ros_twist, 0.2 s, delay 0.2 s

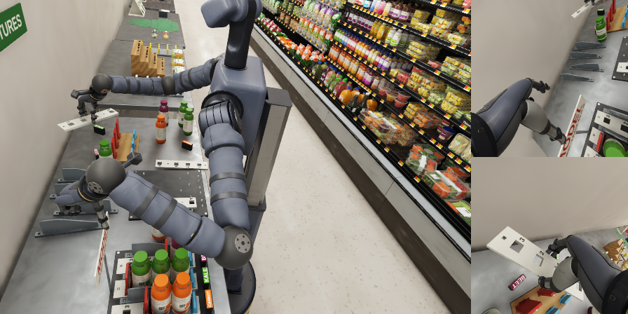R 639 -191 209, 1 0 -100, 82 -58 1, 50, tips 15 14 124, 24 79 125, 7 79 125, -10 43 56, -22 42 51. L 371 430 318, 0 0 -100, -90 43 0, 96, tips 15 12 123, 23 -106 124, 6 -106 125, -10 -40 66, -21 -39 59. Base. Camera 79 927 921, -8 -81 -59, -99 -2 16

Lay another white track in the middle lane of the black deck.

right_twist: {linear: {x: -0.023, y: -0.007, z: -0.001}, angular: {x: 0.02, y: -0.02, z: -0.31}}
right_gripper: {position: 0.035}
right_thumb: {thumb_x: -0.002, thumb_y: -0.016, thumb_z: 0.005}
right_index: {index_x: 0.002, index_y: 0.010, index_z: 0.005}
right_middle: {middle_x: 0.001, middle_y: 0.009, middle_z: 0.003}
right_ring: {ring_x: 0.000, ring_y: 0.000, ring_z: 0.000}
right_little: {little_x: 0.000, little_y: 0.000, little_z: 0.000}
left_twist: {linear: {x: 0.000, y: 0.000, z: 0.000}, angular: {x: 0.00, y: 0.00, z: 0.00}}
left_gripper: {position: 0.096}
left_thumb: {thumb_x: 0.000, thumb_y: 0.000, thumb_z: 0.000}
left_index: {index_x: 0.000, index_y: 0.000, index_z: 0.000}
left_middle: {middle_x: 0.000, middle_y: 0.000, middle_z: 0.000}
left_ring: {ring_x: 0.000, ring_y: 0.000, ring_z: 0.000}
left_little: {little_x: 0.000, little_y: 0.000, little_z: 0.000}
cmd_vel: {linear: {x: 0.000, y: 0.000}, angular: {z: 0.00}}
